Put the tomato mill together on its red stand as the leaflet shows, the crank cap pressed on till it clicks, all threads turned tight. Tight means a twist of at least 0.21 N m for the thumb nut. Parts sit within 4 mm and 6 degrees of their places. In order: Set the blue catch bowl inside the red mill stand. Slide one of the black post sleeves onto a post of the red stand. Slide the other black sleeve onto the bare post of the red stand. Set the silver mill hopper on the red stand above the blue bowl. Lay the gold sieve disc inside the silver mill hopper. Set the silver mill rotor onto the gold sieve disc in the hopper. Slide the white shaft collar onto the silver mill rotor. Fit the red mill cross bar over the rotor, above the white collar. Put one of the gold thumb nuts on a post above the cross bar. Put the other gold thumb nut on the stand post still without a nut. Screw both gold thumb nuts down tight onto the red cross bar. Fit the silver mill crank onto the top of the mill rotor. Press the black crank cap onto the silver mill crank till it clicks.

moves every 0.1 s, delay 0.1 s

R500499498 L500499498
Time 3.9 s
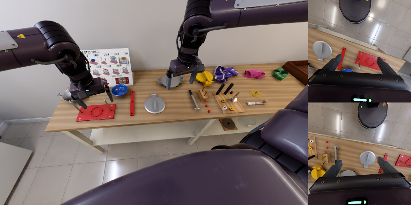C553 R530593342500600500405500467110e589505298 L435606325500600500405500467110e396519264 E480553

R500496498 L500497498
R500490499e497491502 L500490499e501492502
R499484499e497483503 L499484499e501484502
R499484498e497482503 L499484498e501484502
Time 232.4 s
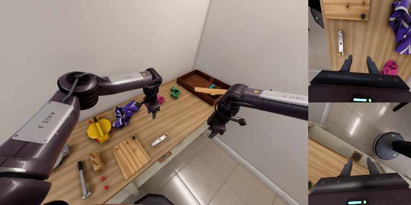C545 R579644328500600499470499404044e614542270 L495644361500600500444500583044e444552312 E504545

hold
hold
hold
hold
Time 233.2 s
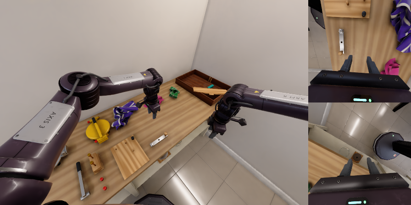C545 R580644328500600499470499405044e614542271 L496644361500600500445500583044e444552312 E504545

hold
L502507493
L507517486
L512526480
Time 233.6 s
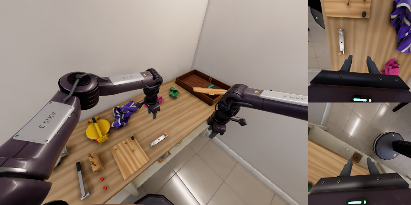C545 R580644328500600499470499404044e615542271 L497646360500600500444500583044e445554312 E504545

L514532476
L515537472500499500500
L516538470
L516534472
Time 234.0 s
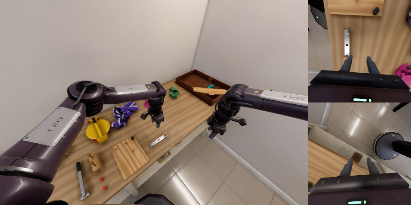C545 R580644328500600499470499405044e614542271 L504661349500600500444500583044e447563311 E504545

L514529476
L511521481
L506513487
L502505493
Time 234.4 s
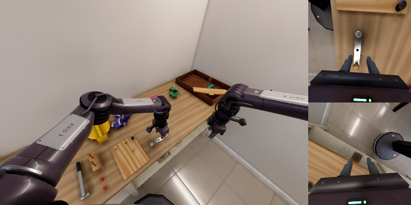C545 R580644328500600499470499405044e614542271 L509673340500600500444500583044e451570310 E504545

hold
hold
L499499499
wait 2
L495504496e501500500
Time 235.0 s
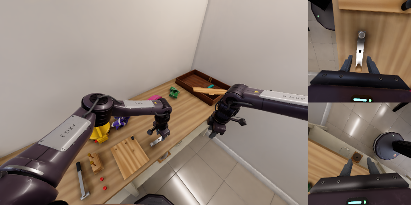C545 R580644328500600499470499404044e614542271 L510674339500600500444500583044e451570310 E504545

L491510494500499500500
L493515496
L497519498
L498517499
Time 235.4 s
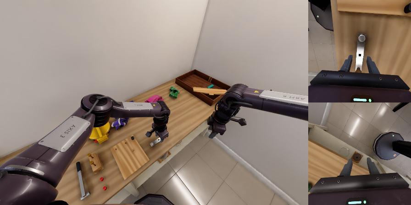C545 R580644328500600499470499405044e614542271 L508679338500600500443500582044e451573309 E504545

L499512499
L499505499
hold
hold
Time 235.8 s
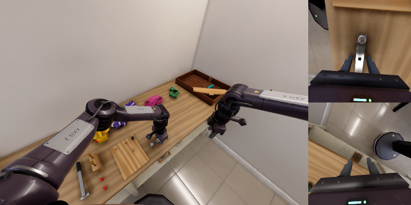C545 R580644328500600499470499405044e614542271 L508684338500600500443500582044e452575308 E504545

L499492499
L499486499
L499482499
L499481498
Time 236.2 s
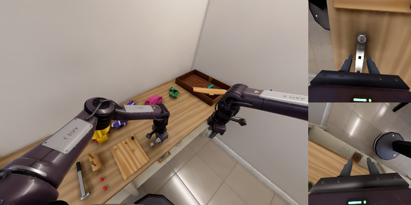C545 R580644328500600499470499405044e614542271 L508680338500600500443500582044e450572309 E504545

L499483499
L498488499
hold
L499498498
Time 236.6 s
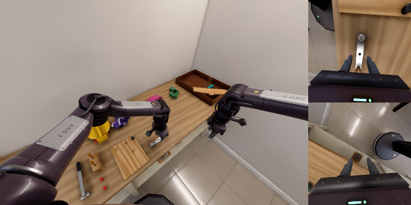C545 R580644328500600499470499404044e614542271 L508674338500600500443500582044e448570310 E504545

L499499498
hold
L499500499
L498506498
L496512497
